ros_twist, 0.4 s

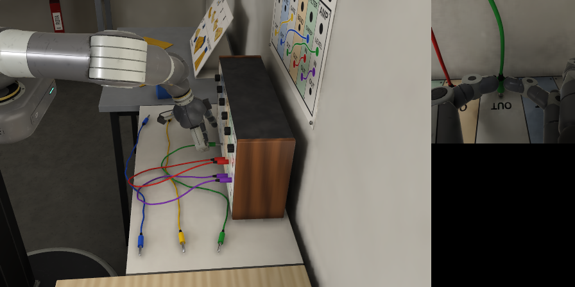R 578 196 48, 37 8 -93, -3 100 7, 6, tips 0 -18 159, 30 103 173, 0 11 161, -30 95 177. Camera 563 -949 835, 3 82 -57, 100 -2 3

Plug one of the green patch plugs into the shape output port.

twist: {linear: {x: 0.027, y: 0.002, z: 0.001}, angular: {x: 0.00, y: 0.00, z: 0.12}}
gripper: {position: 0.000}
thumb: {thumb_x: 0.000, thumb_y: 0.000, thumb_z: 0.000}
index: {index_x: 0.000, index_y: 0.000, index_z: 0.000}
middle: {middle_x: 0.000, middle_y: 0.000, middle_z: 0.000}
ring: {ring_x: 0.000, ring_y: 0.000, ring_z: 0.000}
